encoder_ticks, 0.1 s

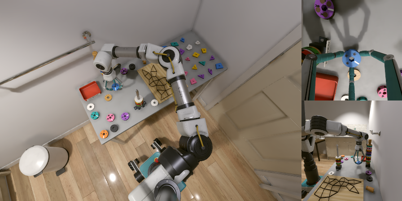R joints 114 30 -119 71 -70 74 60, 676 -142 811, 0 0 -100, -91 42 0, 49, tips 0 -31 199, 26 15 199, -27 15 199. Torso joints 226. Camera 164 -43 1722, 27 -23 -93, -64 -77 0
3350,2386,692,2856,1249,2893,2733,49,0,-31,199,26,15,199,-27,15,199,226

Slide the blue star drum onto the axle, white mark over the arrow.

3413,2391,718,2849,1277,2973,2724,34,0,-22,197,13,8,196,-15,9,196,227
